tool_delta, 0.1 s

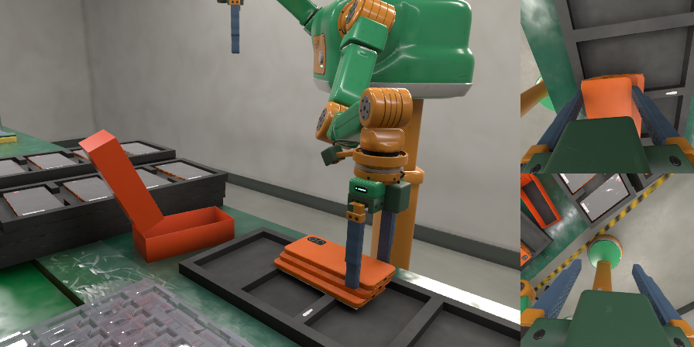R -58 -30 964, 0 100 0, -5 0 100, 80. L 159 284 506, -1 100 -1, -71 -1 -71, 75. Camera 331, 0 27 96, 100 -1 0

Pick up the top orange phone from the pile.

R500499500500500500500 L502500503501501500490
